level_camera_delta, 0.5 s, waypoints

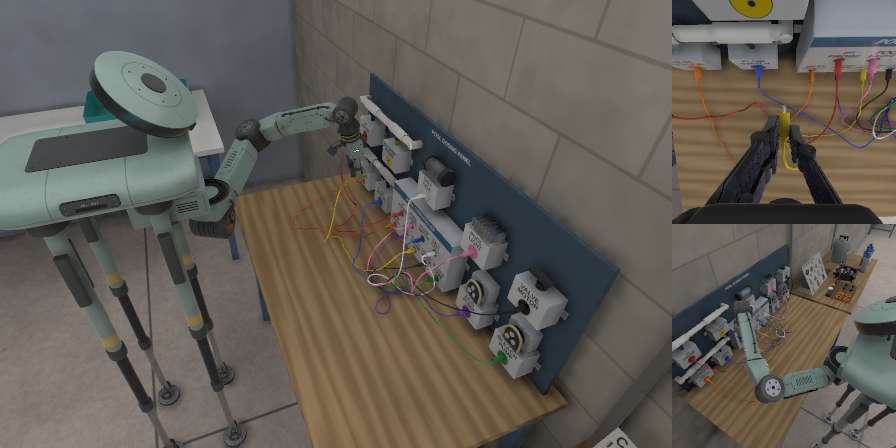R 75 814 1277, 19 98 6, 34 -1 -94, 13. Base. Camera 1072, 0 63 77, 100 0 0

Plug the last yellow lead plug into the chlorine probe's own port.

R549478549501498499487 B500500500
